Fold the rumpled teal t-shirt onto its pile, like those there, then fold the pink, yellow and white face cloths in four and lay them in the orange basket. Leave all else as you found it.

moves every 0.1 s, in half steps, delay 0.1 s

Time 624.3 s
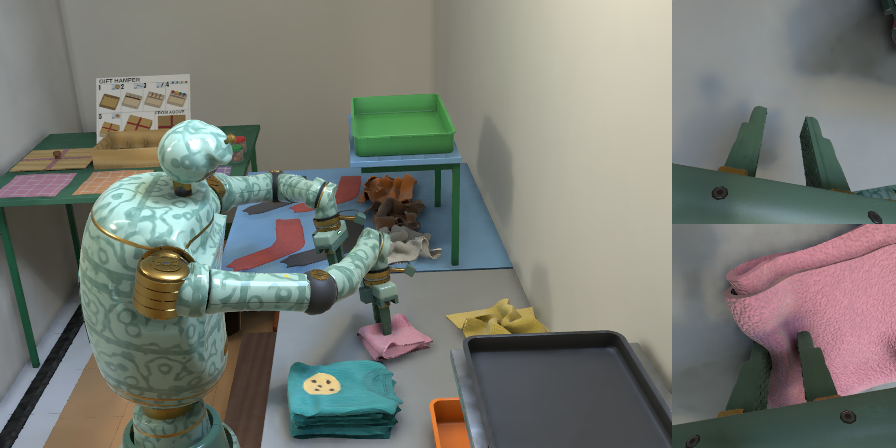C524 R513759661509598481541479411024e476698606 L487737700517598491465498406031e444699767

R503512490500500500492
hold
R502512492499502502494
R502512492499502502494
R502512492499500502494
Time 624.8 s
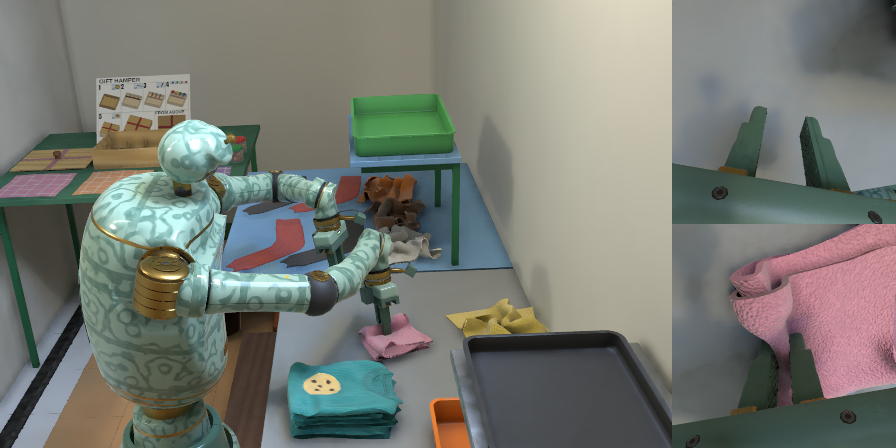C524 R513758660509598481541479411012e477698605 L487737700517598491465498406031e444699767

R501512494500500500494
R501512494500500500495
hold
hold
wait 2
R500500491
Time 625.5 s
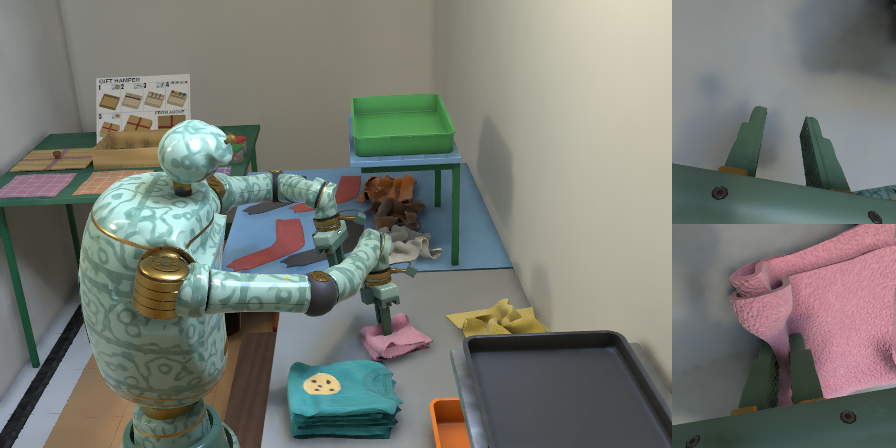C524 R513758660510598481541479411011e477698605 L487737700517598491465498406031e444699767

R502486488
R505474487502500501500
R505466487
R502462488502500501500
R505460487
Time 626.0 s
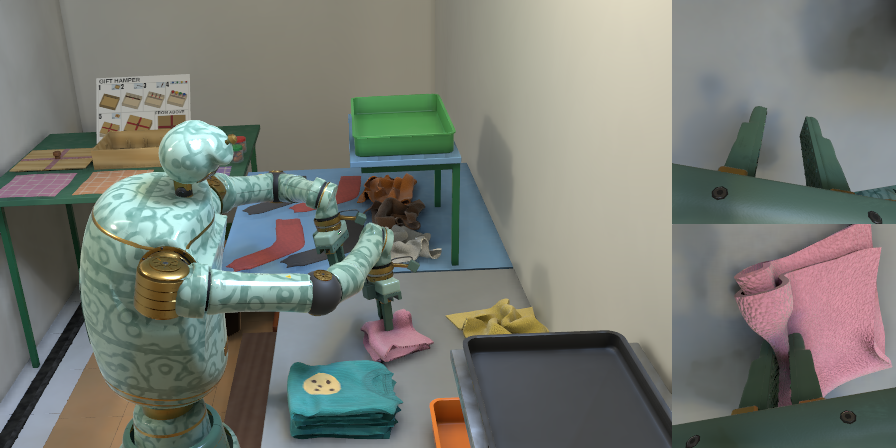C524 R514753657509598482541480411010e478696601 L487737700517598491465498406031e444699767

R506456485502500501500
R504452484505498503500
R507448483505496503500
R508446481505496503500
R509446480505496503500
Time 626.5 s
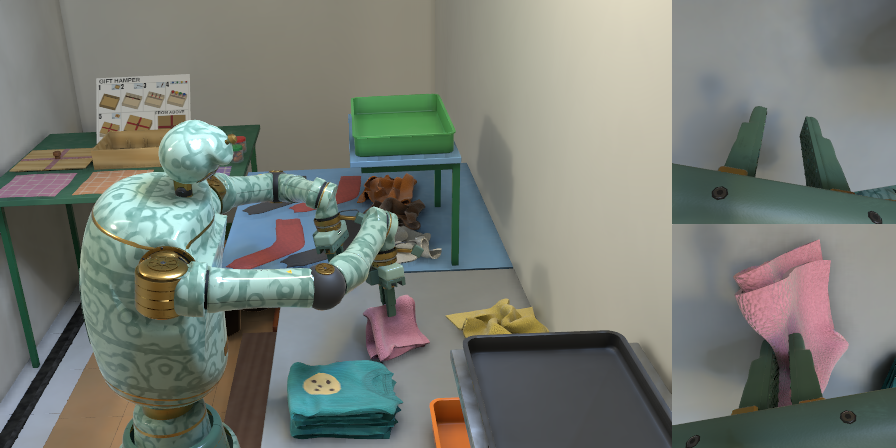C524 R516740653508599486543484411010e481689595 L487737700517598491465498406031e444699767

R508446477506496501500
R510450474506496501500
R511454472504494502500e503482474
R510460469504488502500e502490471
R510464465503482499500
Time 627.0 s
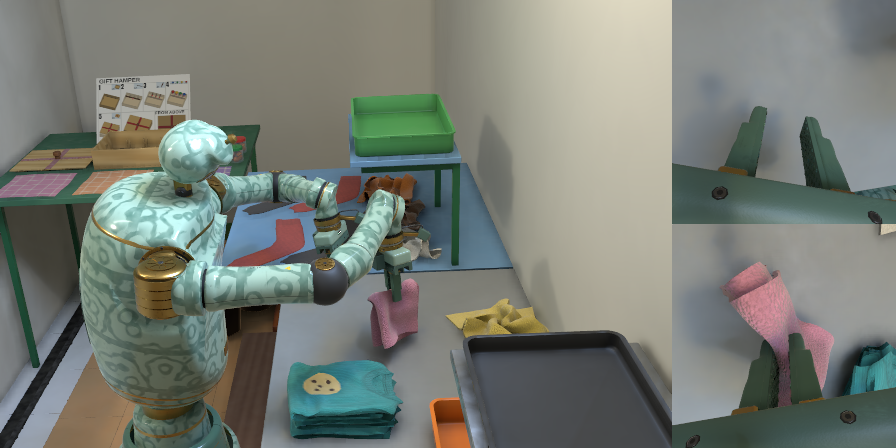C524 R519727646507599491547489413010e482682588 L487737700517598491465498406031e444699767

R510466460503480499500
R511468456503480499500
R511470451500478500500
R511472447500478500500
R513472443503478499500
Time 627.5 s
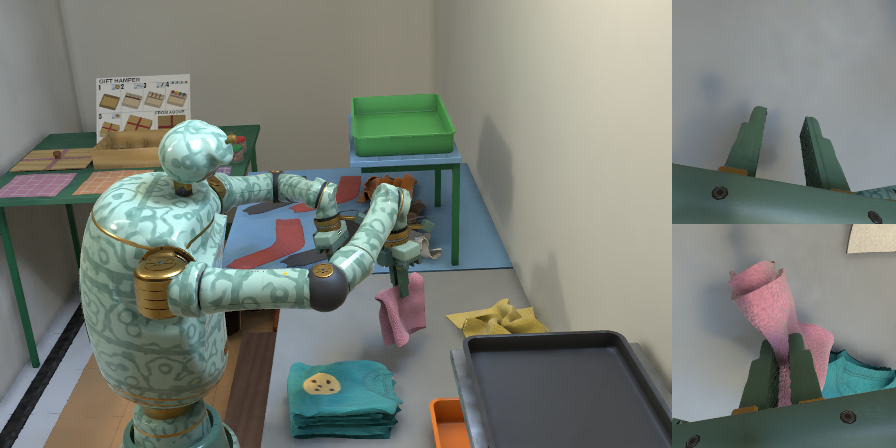C524 R523719634509599494563490423010e482680577 L487737700517598491465498406031e444699767

R512474440503478499500
R512476436501478498500
R511480433500478500500e491508454
R512482429500478500500e488512455
R512486432500480500500
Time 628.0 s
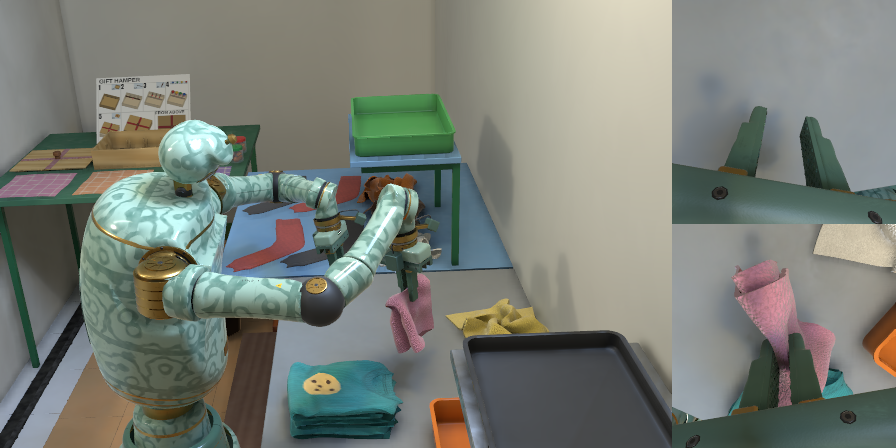C524 R526713617510599499577491436010e480680564 L487737700517598491465498406031e444699767

R508490456
R501496485500496500500
R500500500500498500500
hold
hold
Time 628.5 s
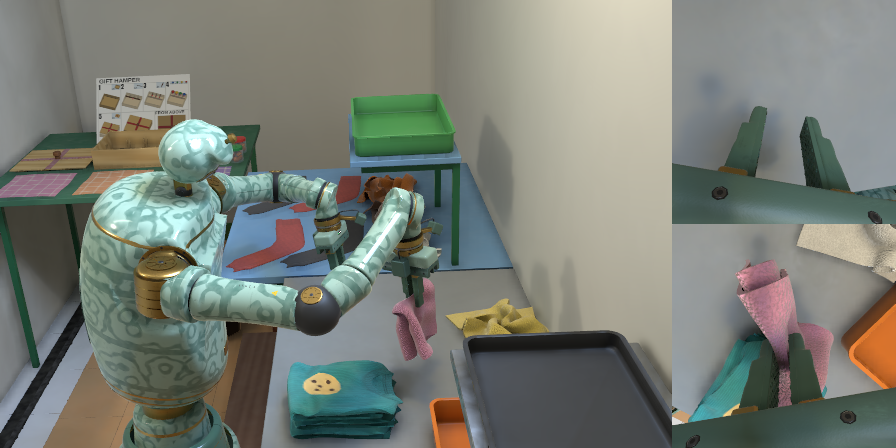C524 R528711610510599500581491442010e478681558 L487737700517598491465498406031e444699767

R497498501500498500500
hold
hold
hold
hold
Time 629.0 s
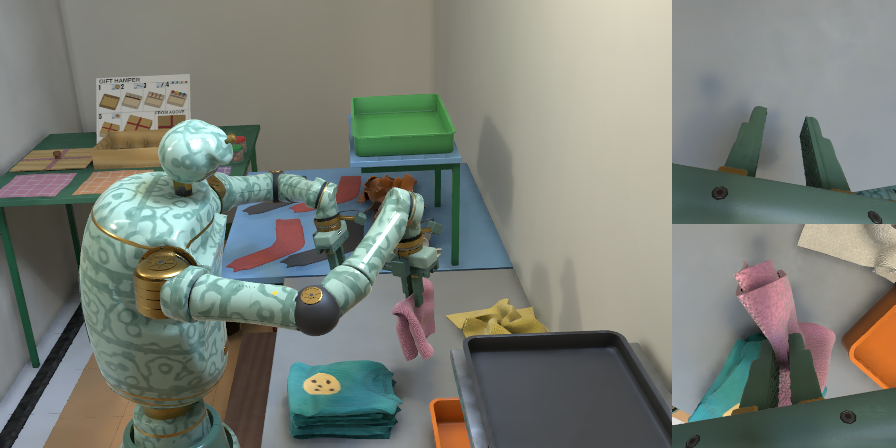C524 R528711610510599500581491442010e478681558 L487737700517598491465498406031e444699767

hold
hold
hold
hold
hold
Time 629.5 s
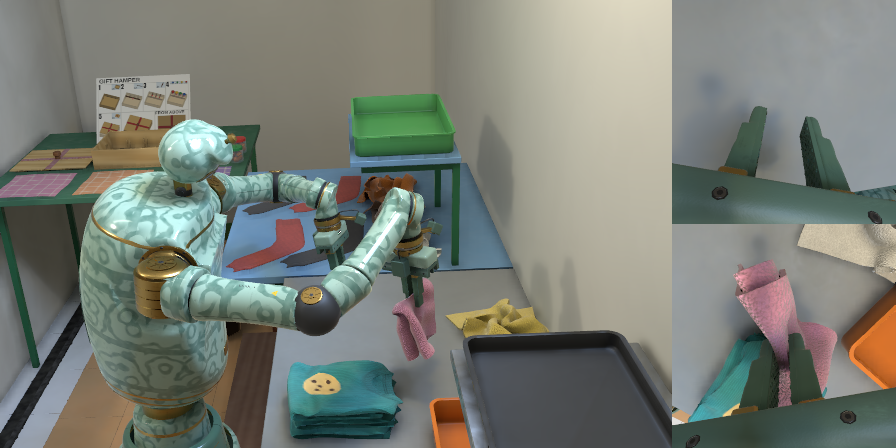C524 R528711610510599500581491442010e478681558 L487737700517598491465498406031e444699767

hold
hold
hold
hold
hold
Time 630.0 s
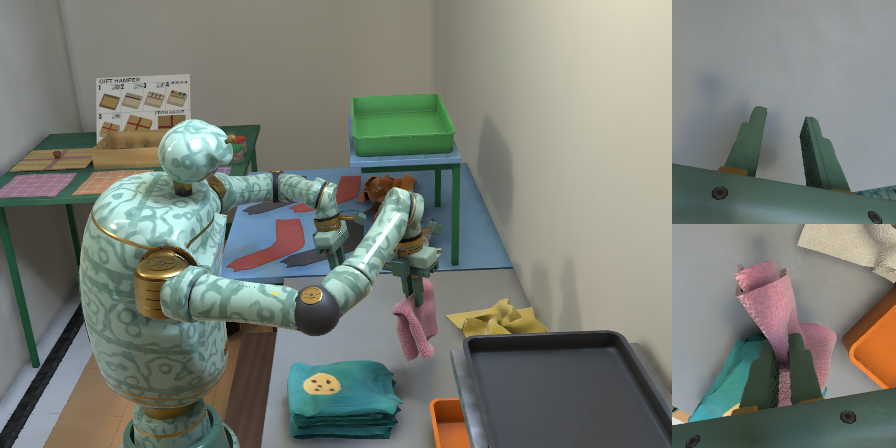C524 R528711610510599500581491442010e478681558 L487737700517598491465498406031e444699767

hold
hold
hold
hold
hold
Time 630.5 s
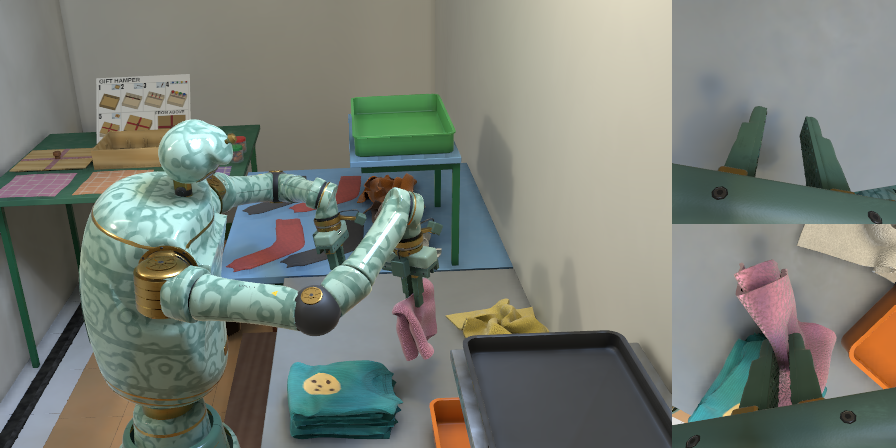C524 R528711610510599500581491442010e478681558 L487737700517598491465498406031e444699767

B503500500
B507500500
B512500500
B516500500
B519500500
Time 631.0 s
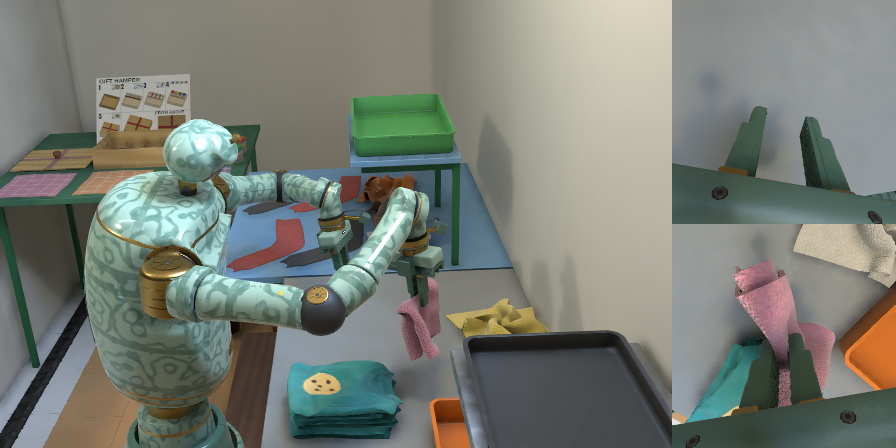C524 R531711610510599500581491442010e481681558 L491737700517598491465498406031e447699767

B520500501
B520500501
B519500500
B517500500
B514500500
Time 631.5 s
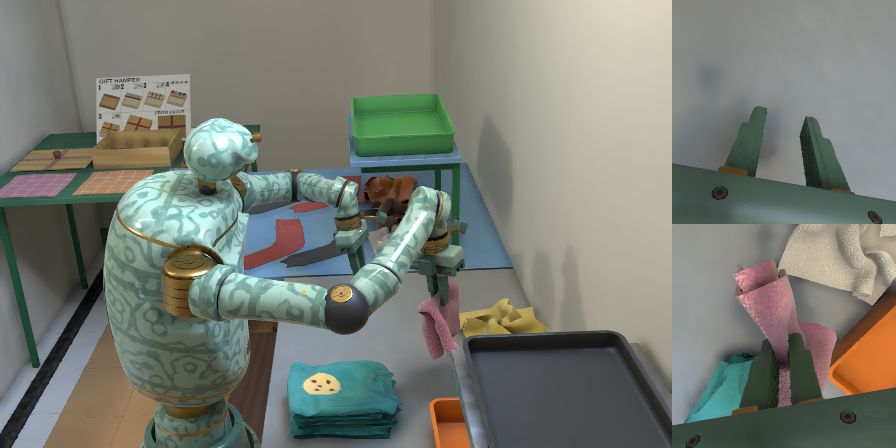C524 R542711610510599500581491442010e492681558 L501737701517598491465498406031e457699767

B510500500
hold
hold
hold
hold
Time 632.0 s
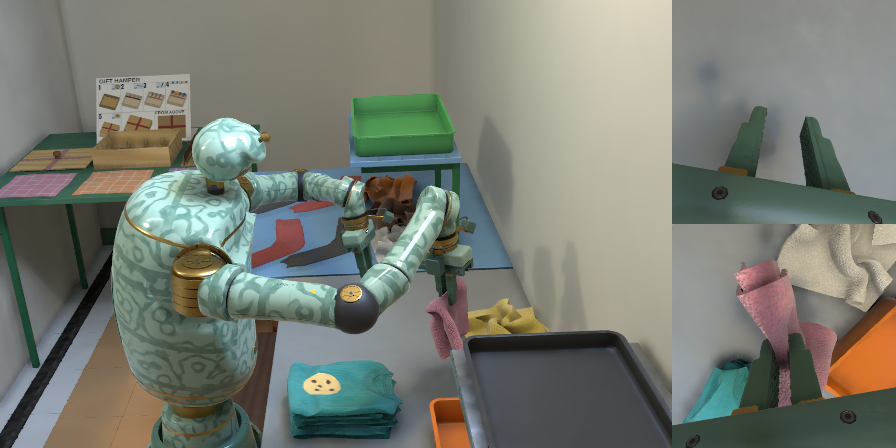C524 R545711610510599500581491442010e496681558 L504737701517598491465498406031e461699767

hold
hold
hold
R512498457499488497500
R525498416497478494500
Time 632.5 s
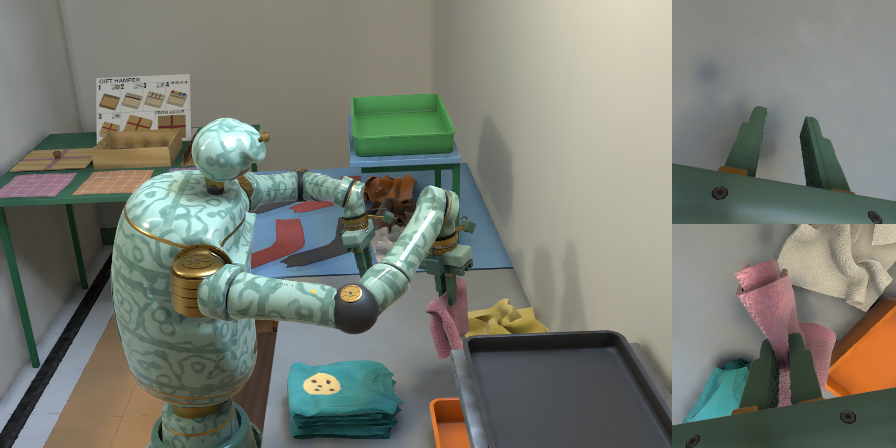C524 R545711610511599500582491443010e496681558 L504737701517598491465498406031e461699767

R531498398495474493500
R530498403495472493500e480528462
R529498409496472491500
R529500413496474491500e483516468
R529498418493474492500e485508473
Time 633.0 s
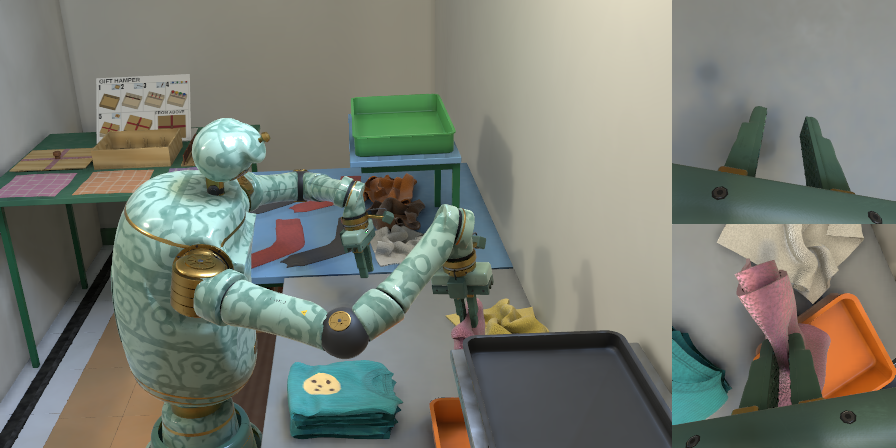C524 R555711582517598500593484467010e490688546 L504737701517598491465498406031e461699767

R529496422493474492500
R528500428495478493500
R526504432495482493500
R526506436495486493500
R526508439497486494500
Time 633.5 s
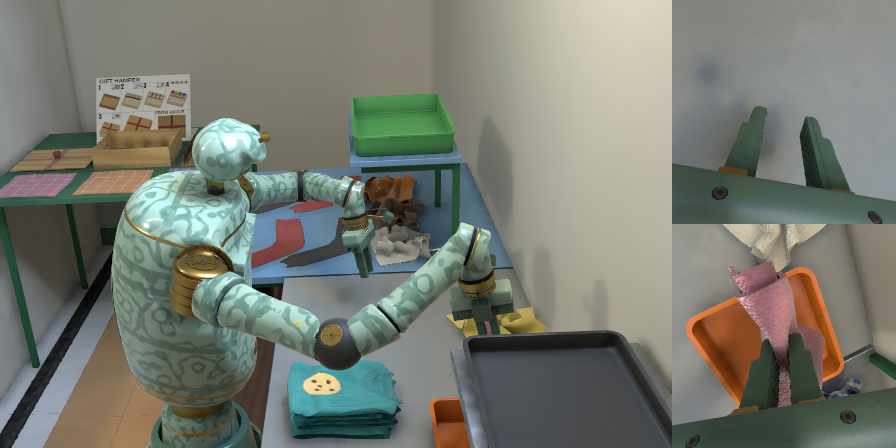C524 R562712563523597500596478485010e488690543 L504737701517598491465498406031e461699767

R524510443497486494500
R525512445495486493500
R525514450494486494500
R521514457494488494500
R513508475497492494500
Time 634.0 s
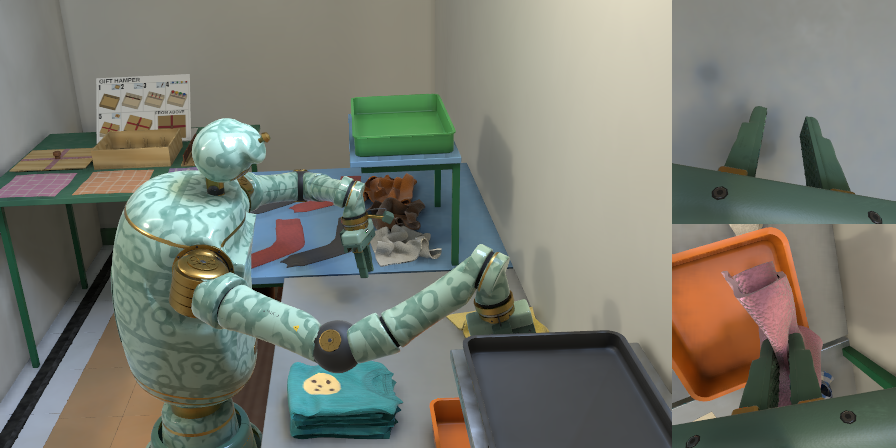C524 R568715549526597500597474497010e488691543 L504737701517598491465498406031e461699767

hold
hold
R499498502
hold
hold
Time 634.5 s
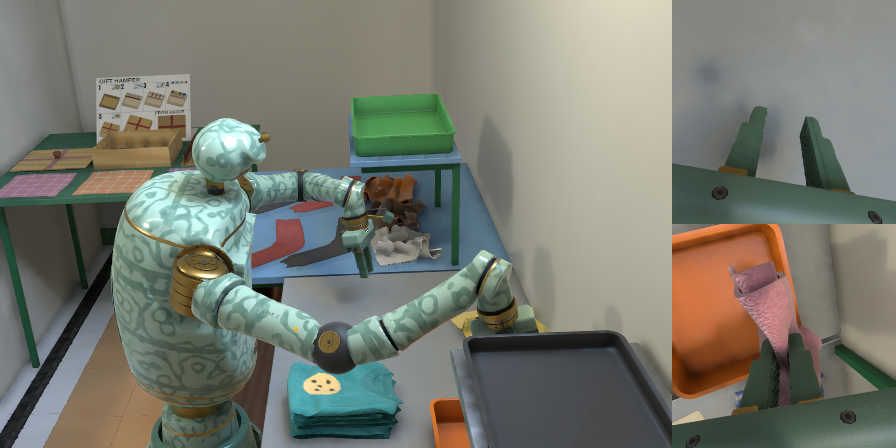C524 R569716547528596500596472499010e488692542 L504737701517598491465498406031e461699767

hold
R501496503
hold
hold
hold
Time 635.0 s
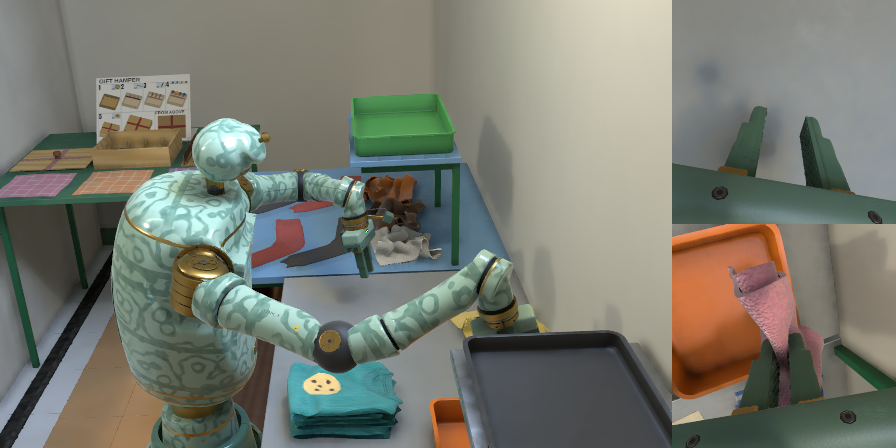C524 R570716548528596500596472499010e488691543 L504737701517598491465498406031e461699767

hold
hold
hold
hold
hold
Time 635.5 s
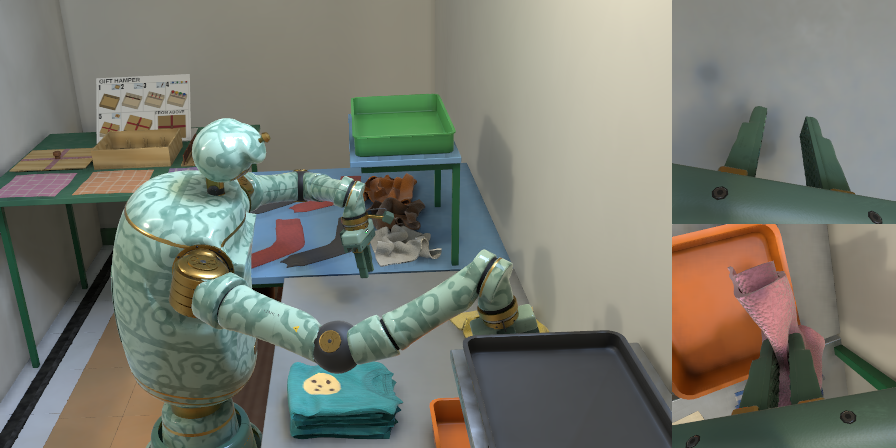C524 R570716548528596500596472499010e488691543 L504737701517598491465498406031e461699767

hold
hold
hold
hold
hold
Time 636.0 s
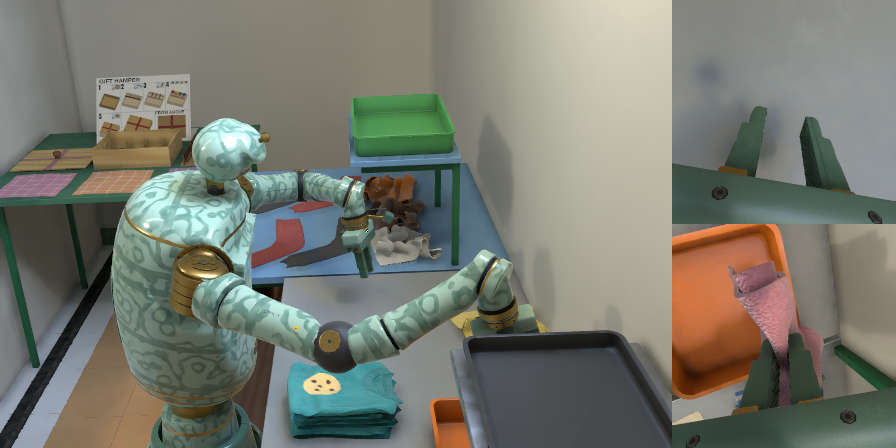C524 R570716548528596500596472499010e488691543 L504737701517598491465498406031e461699767

hold
hold
hold
hold
hold
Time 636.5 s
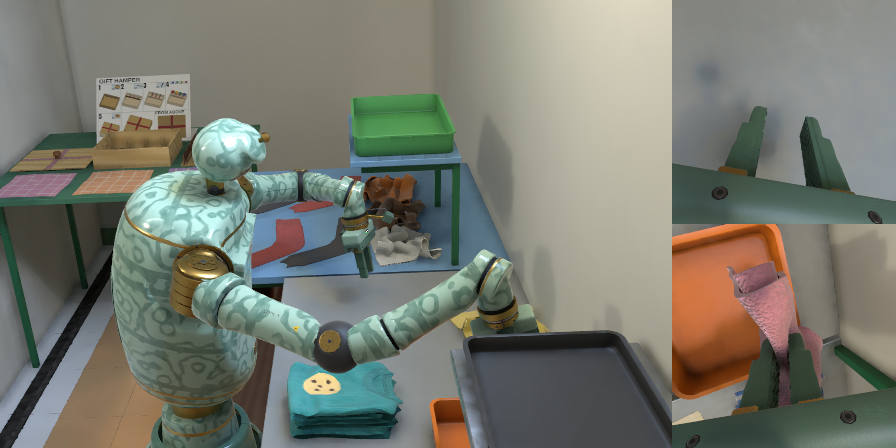C524 R570716548528596500596472499010e488691543 L504737701517598491465498406031e461699767

hold
hold
R502518501499498497500
R506536501498498495500
R506542501499500493500
R506538501499500493500
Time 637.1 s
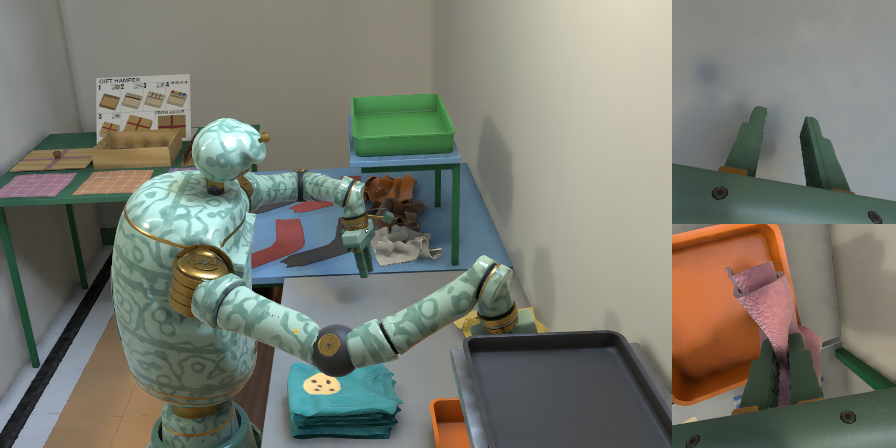C524 R570720548529596500596471500010e487694542 L504737701517598491465498406031e461699767

R504534502499500493500
R500530500499500493500
R496526498500498491500
R494524499500498491500
R488520500500500491500
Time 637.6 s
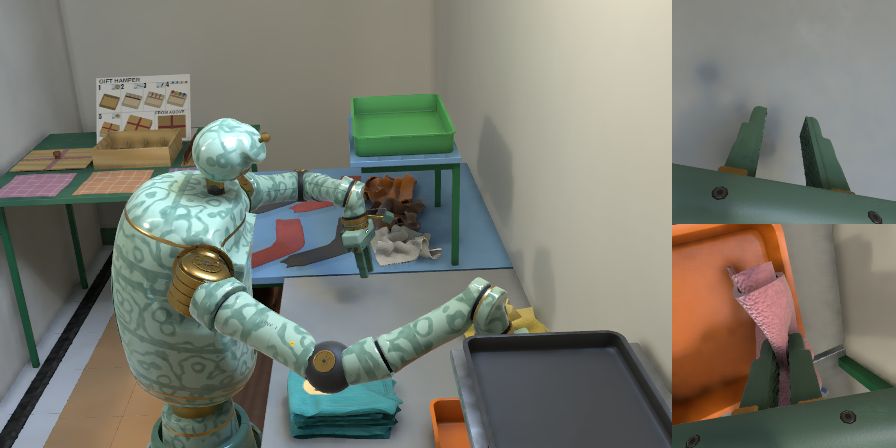C524 R571729548535594500594465500010e484701540 L504737701517598491465498406031e461699767

R484518500499500493500
R479516500501500494500
R478514499501500494500
R472512501
R470514502500500496500
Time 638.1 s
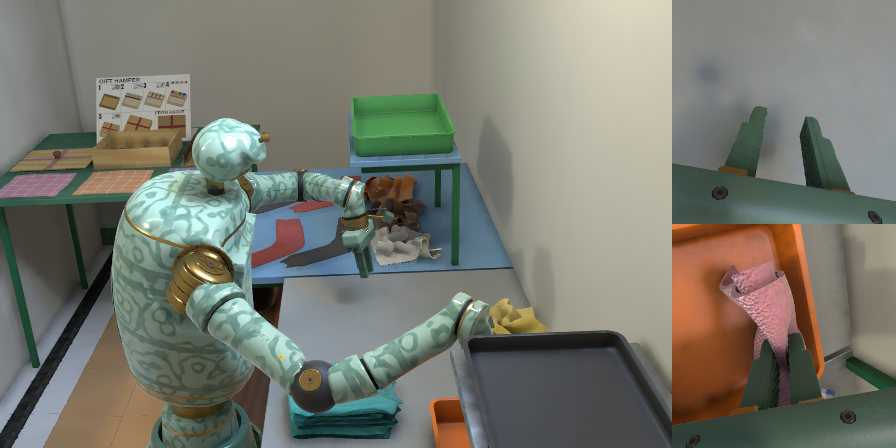C524 R567734548541591500591459499010e477707535 L504737701517598491465498406031e461699767

R468520501
R466524500
R464526499
R463530500
R465530501499500502500
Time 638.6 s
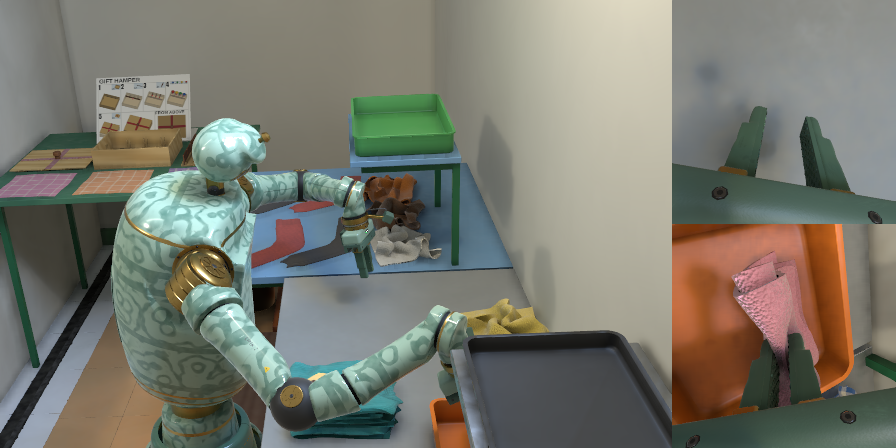C524 R557741548542591500591458499010e466712527 L504737701517598491465498406031e461699767

R468530501500500504500
R472530501501498507500
R473528499501498507500e485512499
R478526499501500507500e490510501
R481524501500500509500
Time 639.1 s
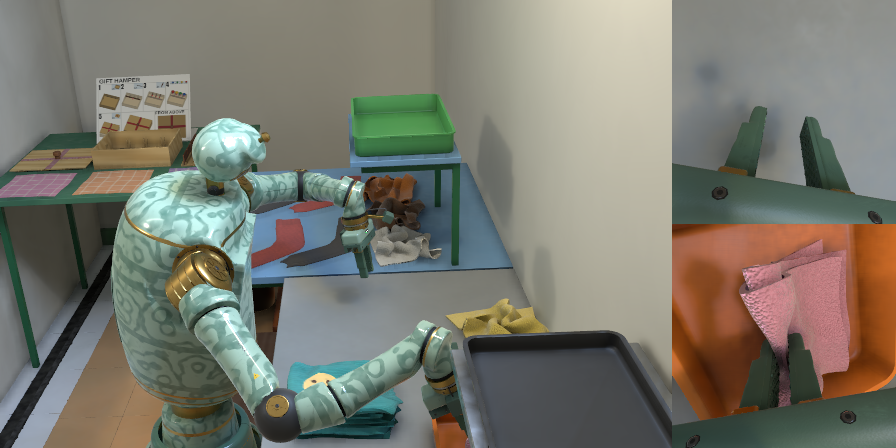C524 R550748548538592500592462500010e462714525 L504737701517598491465498406031e461699767

R484522500499500511500
R488520500499500511500
R493510501501500507500
hold
hold
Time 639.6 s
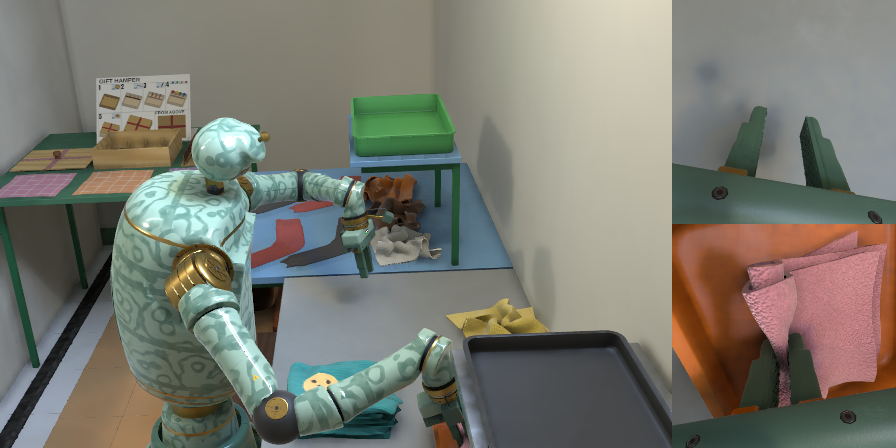C524 R546754549531595500595469500010e462715526 L504737701517598491465498406031e461699767

hold
R498500499499500502509
hold
R500498500500500500510
R499498502501500498507
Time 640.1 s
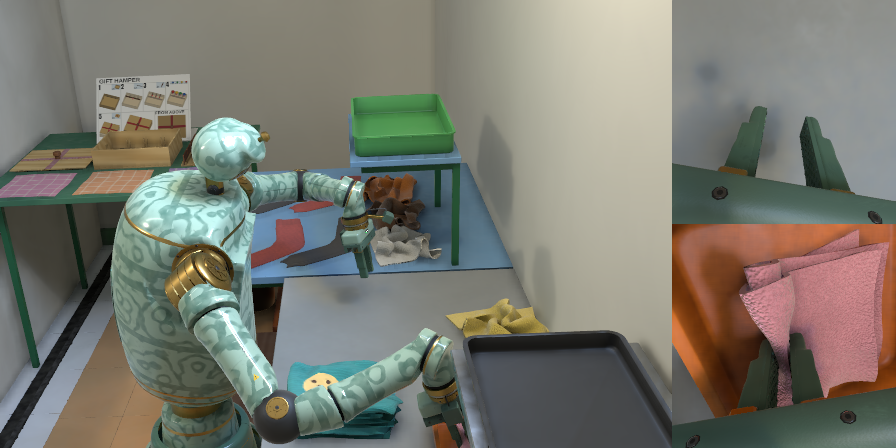C524 R546754548531595500595469500022e462715526 L504737701517598491465498406031e461699767

R497498501501500498506
R498498499500500500500
R498498499
hold
hold
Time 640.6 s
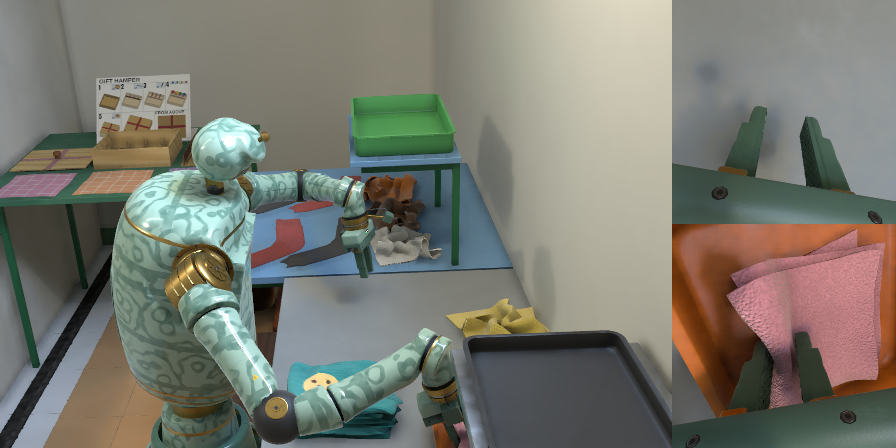C524 R546754548531595500595469499028e462715526 L504737701517598491465498406031e461699767

hold
R497494501
R493486501501500503500
R491478500500500504500
R491468500500500504503
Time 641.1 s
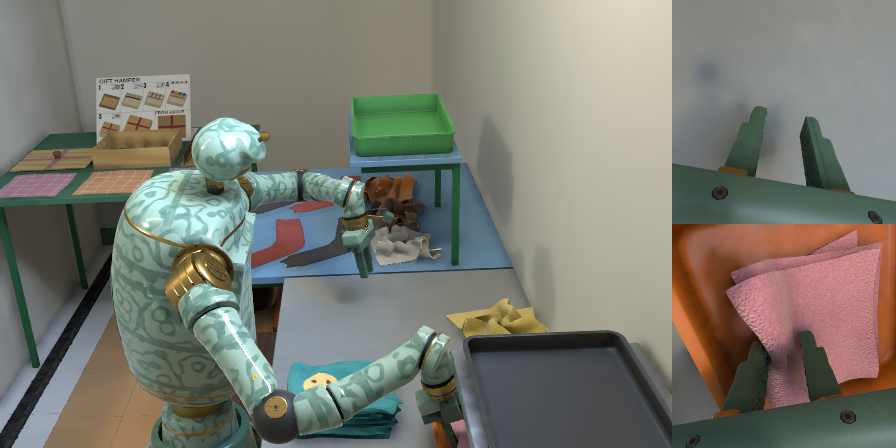C524 R545751548529596500596471499028e462714525 L504737701517598491465498406031e461699767

R492458502499498506500
R493448505498494508500
R494444511500492509500
R496446516499492511500
R498456520498490508500
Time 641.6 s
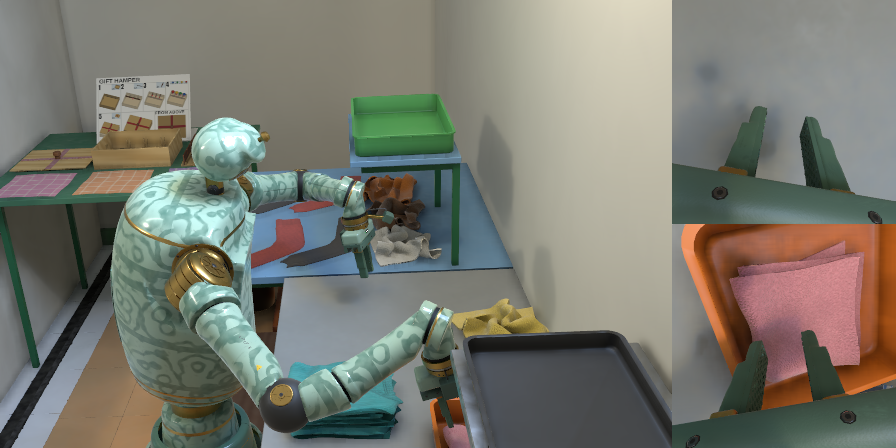C524 R543740550524597500597476504031e465708524 L504737701517598491465498406031e461699767

R502468526499488506500
R505478537502488505497
R509484546502488505500
R515486556500486504500
R519486565500486504500
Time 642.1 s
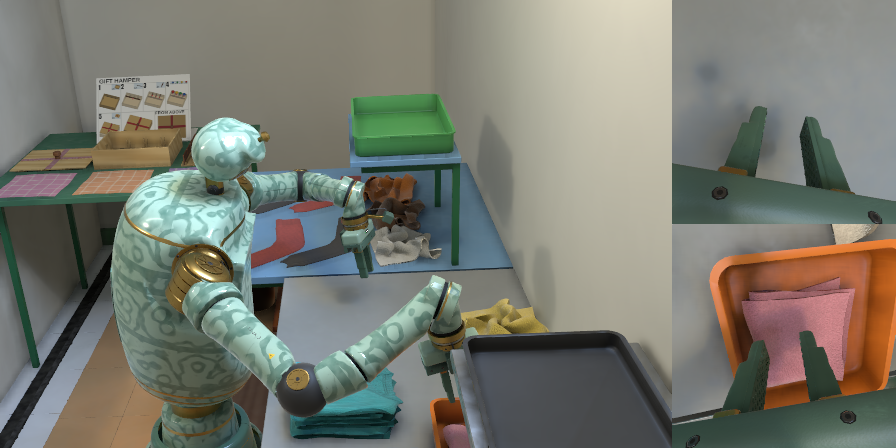C524 R546732561518598502597482516028e475703530 L504737701517598491465498406031e461699767

R523490574500488504500
R526494582500488504500e548498558
R520496568501490503500e537502550
R510496533
hold
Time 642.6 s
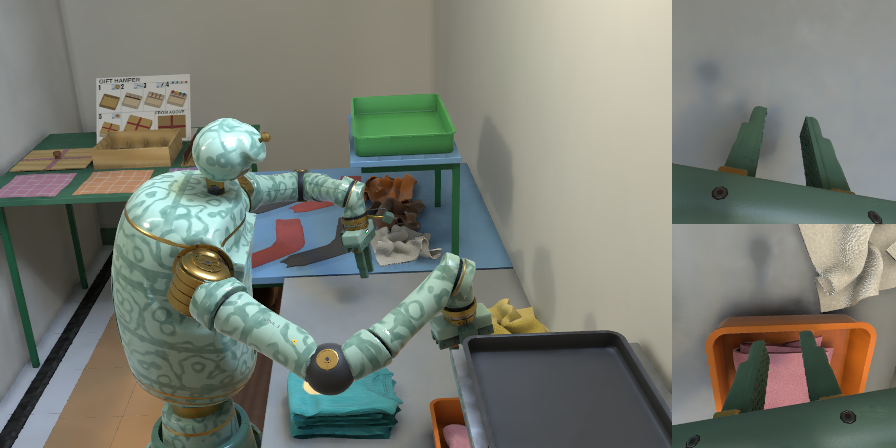C524 R551731577514599504596486525028e484702541 L504737701517598491465498406031e461699767

hold
hold
R499500502
hold
R497500501
hold
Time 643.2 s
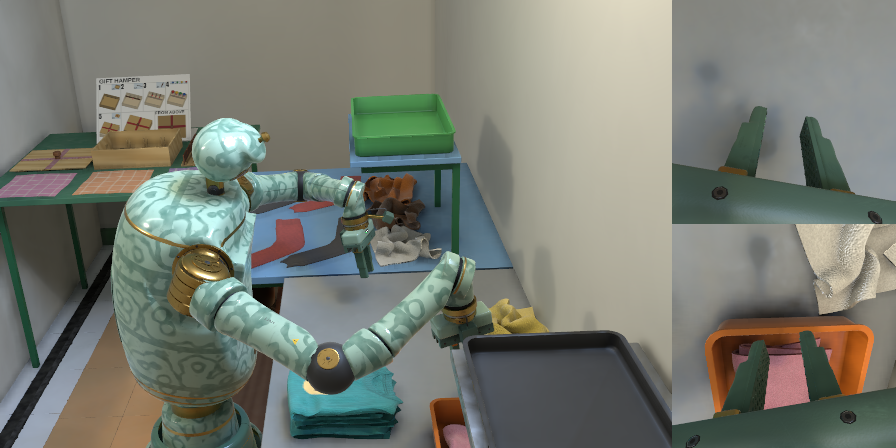C524 R551731577514599504596485525028e484702542 L504737701517598491465498406031e461699767

hold
R500500500
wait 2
Le499520493
Le499542486
L498500499e499552481
L498500499e498552478
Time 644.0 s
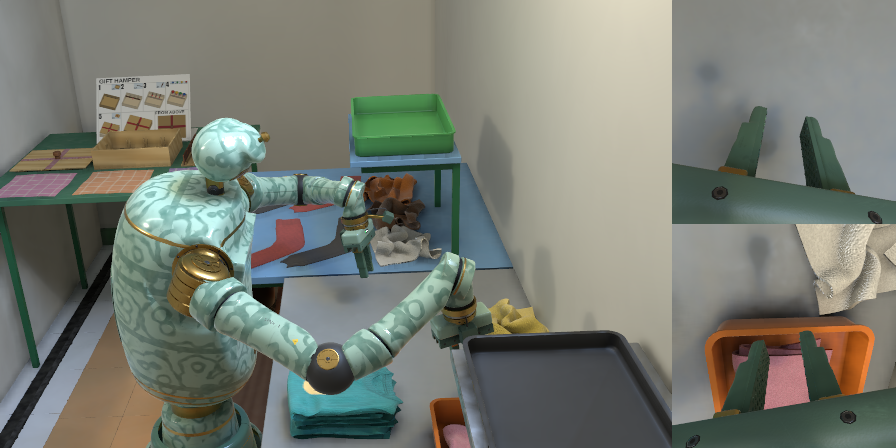C524 R551731577514599504596485525028e484702542 L504737701517598491465498406031e461703766

Le498550474
L498500499e498538478
Le500518488
hold
hold
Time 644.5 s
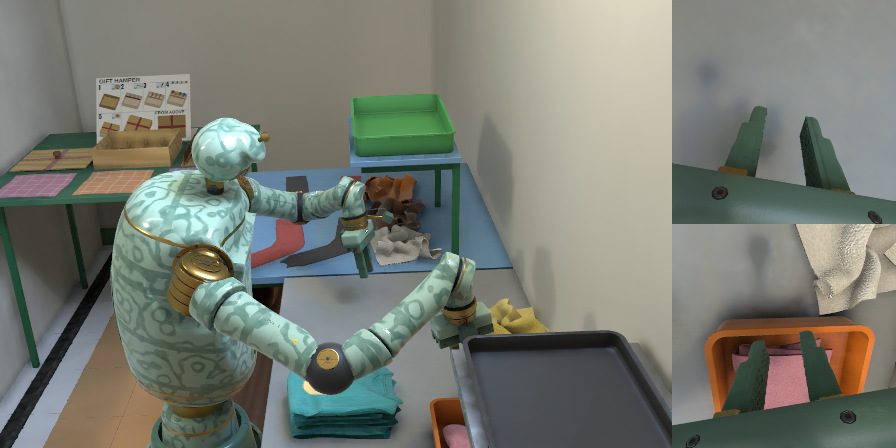C524 R551731577514599504596485525028e484702542 L504737701518598491465498406031e461714761

hold
B501501507
B503503523
B504505538
B504506546
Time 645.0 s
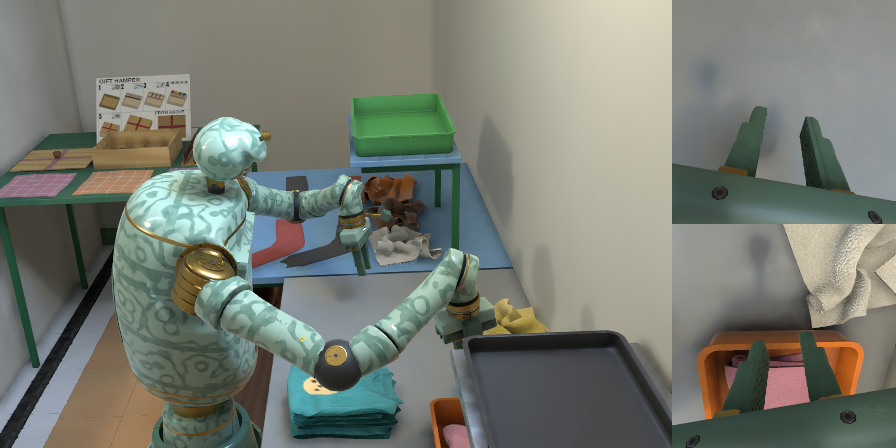C524 R555731585514599505595485529028e488702545 L502737706518598493469498405031e458714763

B504506542
B503504527
hold
hold
hold
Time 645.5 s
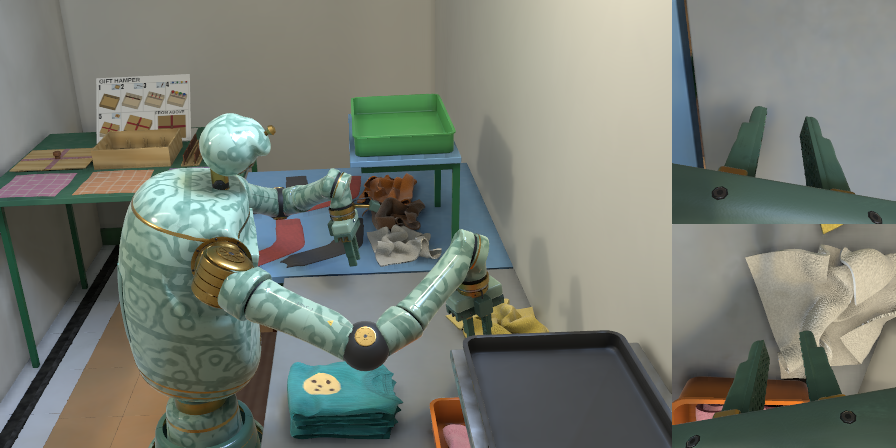C524 R561731603513599506591486538028e500702559 L497737718519598494479498402031e445714771

hold
hold
hold
hold
R500500509 L521500477504512502500
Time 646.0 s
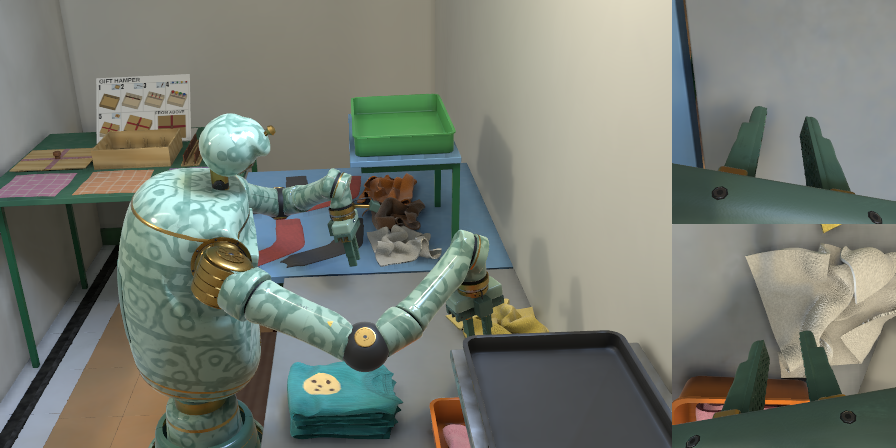C524 R561731603513599506591485538028e500702558 L497737718519598494479498402031e445714771

R503502520499498502500 L543500455506526501500
R506506522499496502500 L554500447508532502500
R506506522 L553502449508532502500e566494454
R505506523500498500500 L552502451506532501500e560492453
R504510525499496502500 L553504454506530501500e554490455
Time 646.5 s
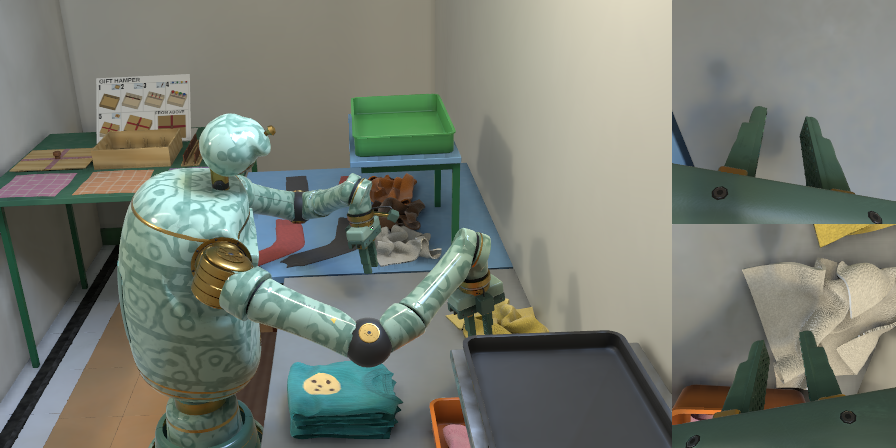C524 R562732608512599506591486540028e502702562 L509738707515599496457503410031e459714762

R507512524 L554504455506530501500
R510512524500498500500 L553504456506532501500e547494448
R511512526500498500500 L553506458506532501500e542492448
R511514526500496500500 L552506460507532499497
R511516526500496500500 L553508461507530499500
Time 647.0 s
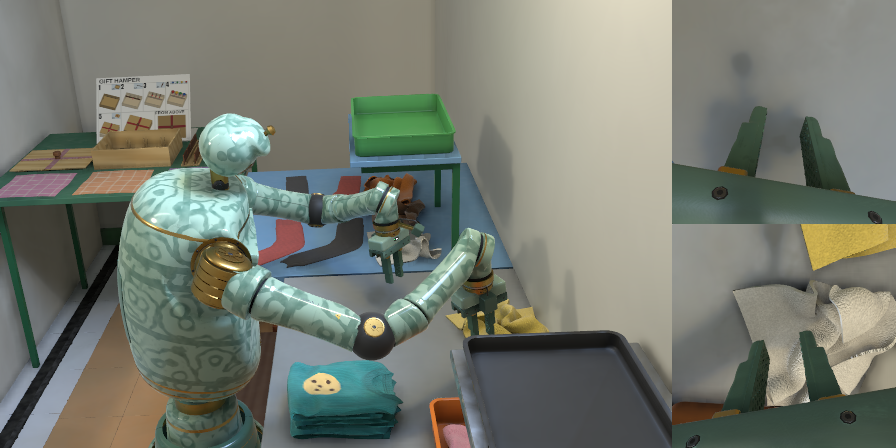C524 R565736615511599505590488543028e504703569 L523740695511599498433506426028e473711749

R511518526 L555508462506530501500e534492441
R511518526500498500500 L556510464506526501500e532490442
R511518529500496500500 L555512466505522498500
R514522528498496499500 L555514466504522497500
R518526530498496499500 L556516469504522497500
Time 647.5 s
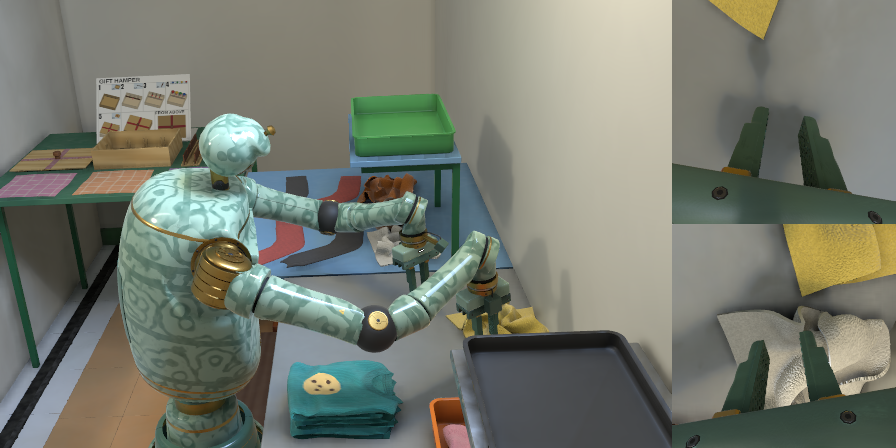C524 R568741623510599506588489546028e505704578 L538743686509600501417508445028e482710732

R518530530500496500500 L555522471505520498500
R519532531 L555524471505520498500
R521534532501496498500 L556526473504520497500
R519534531 L554524477504518497500
R510520519 L534514487504512497500
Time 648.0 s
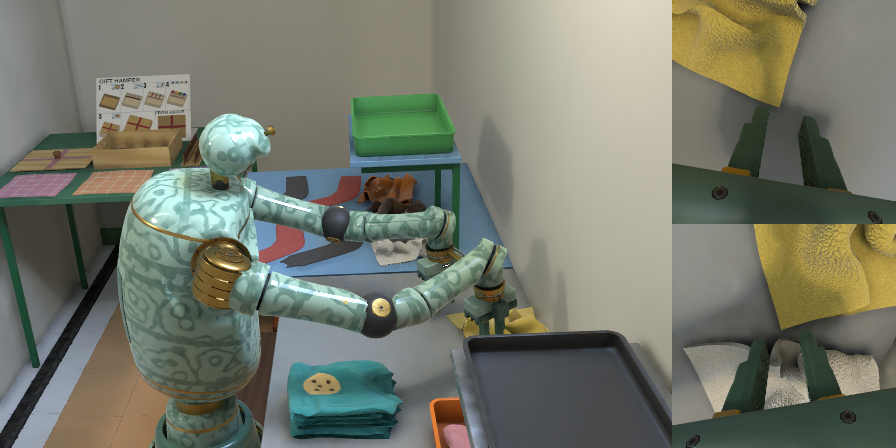C524 R573750631509599506587489549028e506703590 L553749678509600503408509462028e487707713

R503504506 L512504495
hold
hold
hold
L500500500
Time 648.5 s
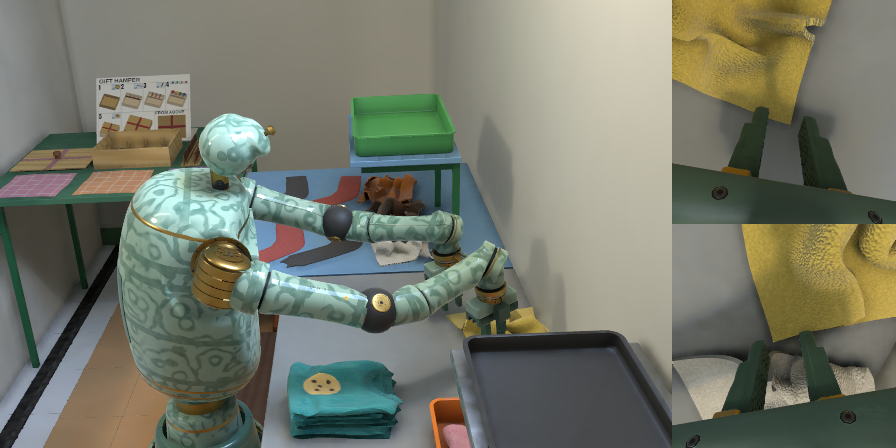C524 R574752632510599506587489549028e506703593 L556751677510599504407510466028e488704708

R497506501500498500500 L499506502
R494518503 L500518504500496500500
R490526506500498500497 L500526504500494500500
R491526504500496500500 L499524502498494499500
R495520502 L499520502
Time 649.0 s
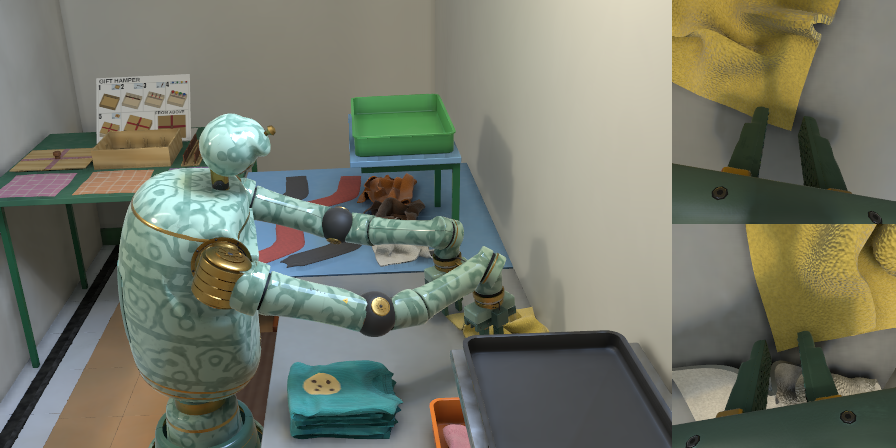C524 R573756633510599506586489550025e506705593 L557755677509599504408510463028e487705707

R497516501 L499516502500498500500
R497514501 L500514500
R498514499 L498512499
R500508500 L498508499
hold
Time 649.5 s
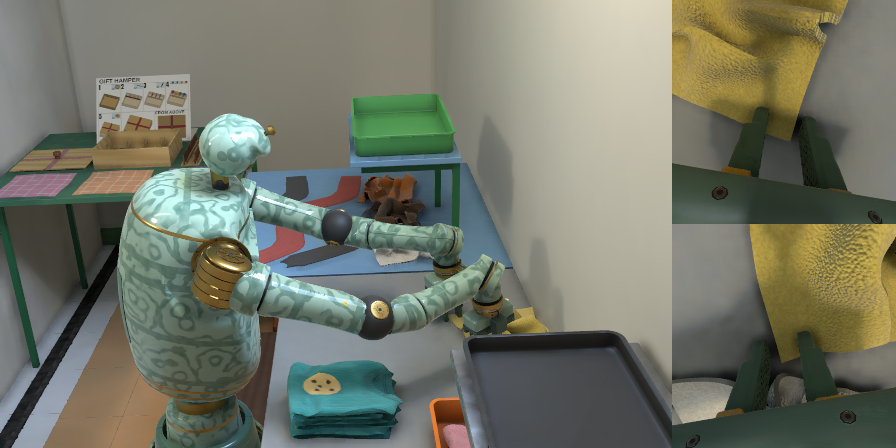C524 R573760633509599506585489551025e505707593 L557759678509599504408510462028e487707707

L500500500
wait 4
L501500503
hold
hold
hold
R502502501500500500496 L502500501500500500495
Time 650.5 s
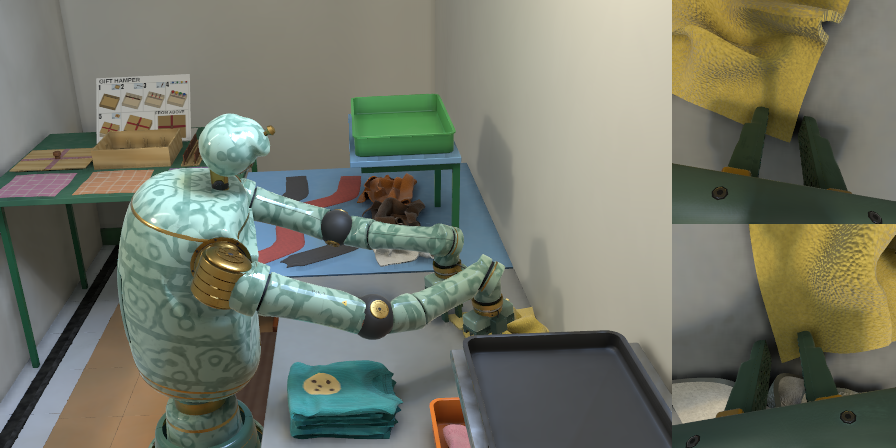C524 R573760633509599506585489551025e505707594 L557759678509599504408510462028e487707707

R501502503500500500492 L504500502500500500491
R503502504
R504502502500500500495 L502500501500500500494
L504500502
R502502501500500500496 L504502502500500500496
